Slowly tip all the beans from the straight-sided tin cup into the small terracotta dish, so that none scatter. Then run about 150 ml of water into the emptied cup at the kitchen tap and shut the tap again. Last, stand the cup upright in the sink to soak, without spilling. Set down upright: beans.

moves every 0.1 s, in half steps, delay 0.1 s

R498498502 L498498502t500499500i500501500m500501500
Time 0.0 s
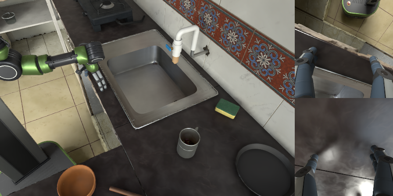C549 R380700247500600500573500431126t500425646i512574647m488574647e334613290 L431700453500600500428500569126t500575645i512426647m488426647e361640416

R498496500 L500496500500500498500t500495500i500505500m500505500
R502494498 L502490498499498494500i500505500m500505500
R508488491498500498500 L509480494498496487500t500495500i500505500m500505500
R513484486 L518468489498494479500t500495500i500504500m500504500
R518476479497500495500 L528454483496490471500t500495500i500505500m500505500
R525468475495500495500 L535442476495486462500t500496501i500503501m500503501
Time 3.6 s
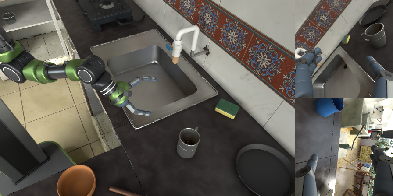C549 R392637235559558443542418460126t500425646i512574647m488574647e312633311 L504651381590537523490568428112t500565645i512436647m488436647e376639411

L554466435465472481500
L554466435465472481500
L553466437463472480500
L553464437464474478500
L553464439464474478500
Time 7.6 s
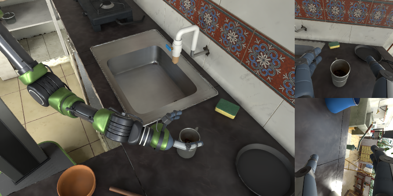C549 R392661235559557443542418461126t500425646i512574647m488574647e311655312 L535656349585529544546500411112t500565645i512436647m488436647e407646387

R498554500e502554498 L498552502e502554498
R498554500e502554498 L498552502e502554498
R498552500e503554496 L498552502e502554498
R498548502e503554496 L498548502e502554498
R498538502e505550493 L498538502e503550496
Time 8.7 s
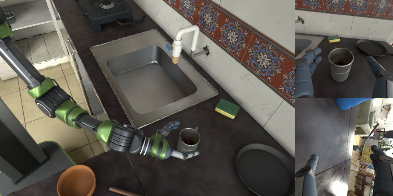C549 R392676235559557443542418461126t500425646i512574647m488574647e312673312 L534671349585529544546500411112t500565645i512436647m488436647e407664387

L482502496500496500500
L476504495
L476504495498496500500
L482502496500496500500
hold
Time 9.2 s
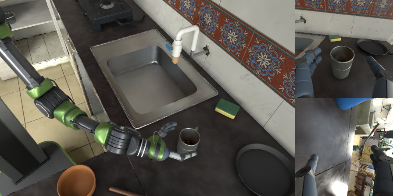C549 R392677235559557443542418461126t500425646i512574647m488574647e312673312 L532672348584529546548500412112t500565645i512436647m488436647e405665387

L494500499500498500500
hold
L498498502
hold
L499502504t500495500i500504500m500504500
L501508504
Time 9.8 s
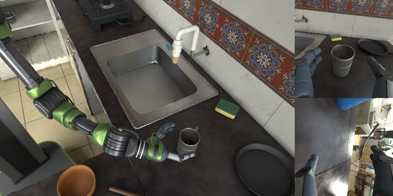C549 R392677235559557443542418461126t500425646i512574647m488574647e312673312 L531672348583530547549500413112t500565645i512436647m488436647e405665387

L509522508t500495500i500504500m500504500
L516538511t500495500i500504500m500504500
L525552517t500495500i500504500m500504500
L535560521t500495500i500504500m500504500
L544554527t500495500i500504500m500504500
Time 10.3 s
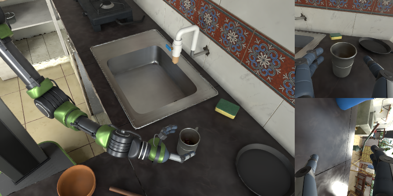C549 R392677235559557443542418461126t500425646i512574647m488574647e312673312 L533678349583529547549500413099t500557645i512442647m488442647e406664387

L551540533t500495500i500504500m500504500
L555522533t500495500i500504500m500504500
L556510534t500495500i500504500m500504500
L549504530t500495500i500504500m500504500
L538502526t500495500i500504500m500504500
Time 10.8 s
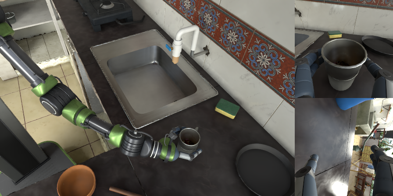C549 R392677235559557443542418461126t500425646i512574647m488574647e312673312 L544686355583529547549500413086t500550645i512447647m488447647e414659387

L523498517t500495500i500504500m500504500
Lt500495500i500505500m500505500
L503496505t500495500i500505500m500505500
Lt500495500i500505500m500505500
Lt500495500i500505500m500505500
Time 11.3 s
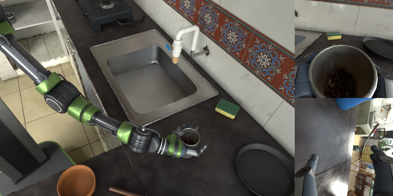C549 R392677235559557443542418461126t500425646i512574647m488574647e312673312 L549686358583529547549500413072t500543645i512454647m488454647e418656387

Lt500495500i500505500m500505500
Lt500495500i500505500m500505500
Lt500495500i500499500m500505500
Lt500495500i500499500m500505500
Lt500495500i500498500m500505500
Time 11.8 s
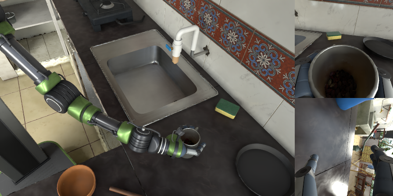C549 R392677235559557443542418461126t500425646i512574647m488574647e312673312 L549686358583529547549500413059t500536645i512459647m488460647e418656387

Lt500495500m500505500
Lt500495500m500505500
Lt500495500m500505500
Lt500495500m500505500
Lt500499500m500505500
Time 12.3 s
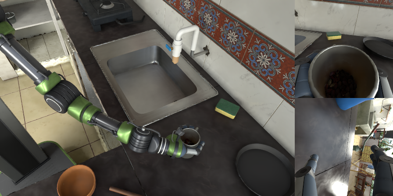C549 R392677235559557443542418461126t500425646i512574647m488574647e312673312 L549686358583530547549500413049t500529646i512458647m488467647e418656387

Lt500501500m500505500
Lt500494499i500505500m500504499
Lt500482494i500514498m500511497
Lt500472488i500522496m500518494
Lt500473487i500521496m500520494
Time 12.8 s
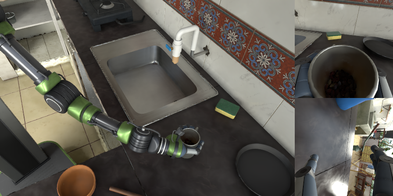C549 R392677235559557443542418461126t500425646i512574647m488574647e312673312 L549686358583529547549500413040t500524645i512462646m488473646e418656387

Lt500476489i500514498
Lt500478491i500509500
hold
hold
L498488502
L496476501
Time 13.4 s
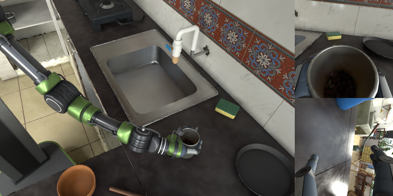C549 R392677235559557443542418461126t500425646i512574647m488574647e312673312 L549686358583529547549500413029t500520642i512470644m488478644e418656387

L487454493504502499500
L473438484508506500500
L447430467516512501500
L426434453522520502500
L409446445528526504500
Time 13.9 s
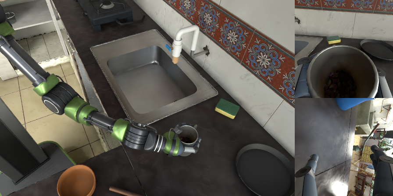C549 R392677236559557443542418461126t500425646i512574647m488574647e312673312 L545677355585527545546505411029t500520642i512470644m488478644e414659388

L403458446531530506500
L402470450533534507500
L403480454533536507500
L404486458531536506500
L405490463531536508500
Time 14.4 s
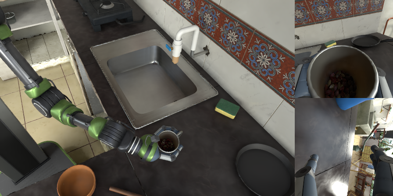C549 R392677235559557443542418461126t500425646i512574647m488574647e312673312 L526670344592522531525526407029t500520642i512470644m488478644e400668391

L409492465531536508500
L410496470529538508500
L412498470529538508500
L411500474529538510500
L413498476527538509500
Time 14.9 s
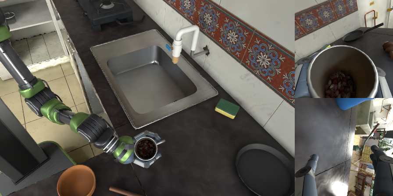C549 R392677235559557443542418461126t500425646i512574647m488574647e312673312 L508670337597523511499546411029t500520642i512470644m488478644e389674396

L415500477527538509500
L414500479527540507500
L416500479527540507500t500479492i500510499m500514497
L416502481527540507500
L416502483527540509500
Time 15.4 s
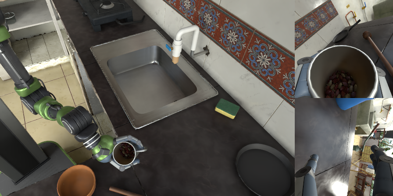C549 R392677235559557443542418461126t500425646i512574647m488574647e312673312 L490670332595528489473561425029t500520642i512470644m488478644e381677401

L418502484525540509500
L417502485525540509500
L419504486525540507500
L419502486525540507500
L419504488525540507500
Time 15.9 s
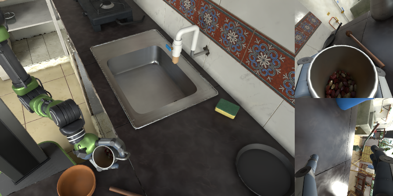C549 R392677235559557443542418461126t500425646i512574647m488574647e312673312 L474672328588537469452570448029t500520642i512471644m488478644e376678404

L419502488525540509500
L427502489523536509500
L436502491519532506500
L450500494515524505500
L464500495511518504500
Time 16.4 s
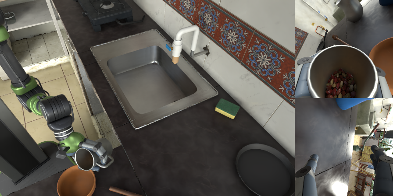C549 R392677235559557443542418461126t500425646i512574647m488574647e312673312 L459673325576547455438574473029t500520642i512471644m488478644e374679405

hold
hold
L496498501
hold
hold
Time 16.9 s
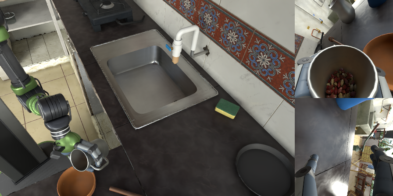C549 R392677235559557443542418461126t500425646i512574647m488574647e312673312 L456673324572550452436574480029t500520642i512471644m488478644e374679405

L498500502505500497500
L498500502507500495500
L496504501514500491500
L493506503521500486500
L491510502530500482500
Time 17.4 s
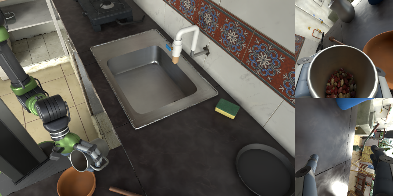C549 R392677235559557443542418461126t500425646i512574647m488574647e312673312 L455674324574549454438577483029t500520642i512471644m488478644e374679405

L490512500535500478500
L490512498538500475500
L493514496538500475500
L495514497538500475500
L495512497535500476500
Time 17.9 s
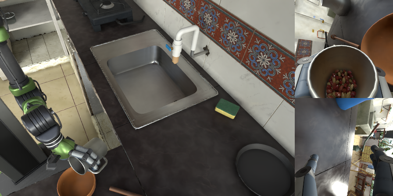C549 R392677235559557443542418461126t500425646i512574647m488574647e312673312 L454677324582547466451587503029t500520642i512471644m488478644e373679403

L495512497533500480500
L495508497528500481500
L495506497525500485500t500475490i500514498m500518496
L495502497523500486500
L495498497521500488500
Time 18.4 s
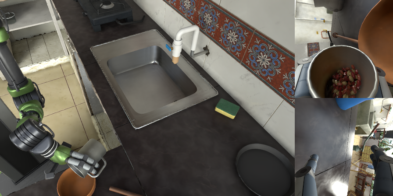C549 R392677235559557443542418461126t500425646i512574647m488574647e312673312 L454679323588541475464591522028t500520642i512472643m488478644e372678400

L495496497517500487500
L496496499515500489500
L496496499514500491500
L496496499514500491500
L496498497514500493500
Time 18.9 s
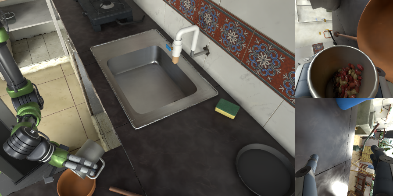C549 R392677235559557443542418461126t500425646i512574647m488574647e312673312 L453678323591537479471590532027t500520643i512474643m488478644e371678399

L496498497514500493500
L496496497512500492500
L496496499512500492500
L496496499514500491500
L496496499514500491500
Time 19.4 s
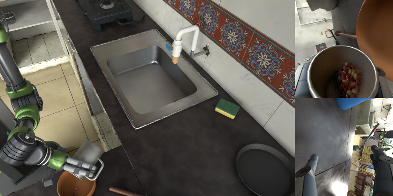C549 R392677235559557443542418461126t500425646i512574647m488574647e312673312 L453678322593533482476588540027t500520643i512474643m488478644e371678397

L494498499514500491500
L496498499512500492500
L496498497512500492500
L496496497512500492500
L495496497514500493500
